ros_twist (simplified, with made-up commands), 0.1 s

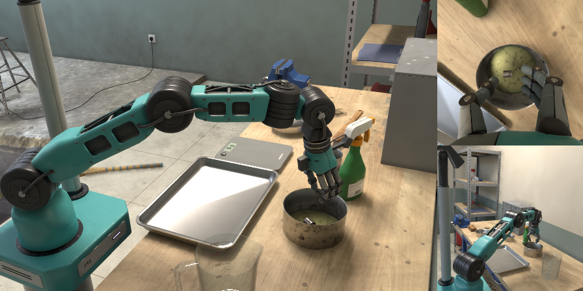R 634 294 111, 11 12 -99, 80 -59 2, 35, tips 0 -26 121, 19 24 123, 0 24 123, -19 24 123. Camera 811 -592 704, -40 79 -47, 90 43 -4

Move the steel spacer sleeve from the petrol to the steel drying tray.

twist: {linear: {x: -0.048, y: -0.036, z: -0.108}, angular: {x: -0.25, y: 0.19, z: -0.15}}
gripper: {position: 0.036}
thumb: {thumb_x: 0.000, thumb_y: 0.000, thumb_z: 0.000}
index: {index_x: 0.000, index_y: 0.000, index_z: 0.000}
middle: {middle_x: 0.000, middle_y: 0.000, middle_z: 0.000}
ring: {ring_x: 0.000, ring_y: 0.000, ring_z: 0.000}
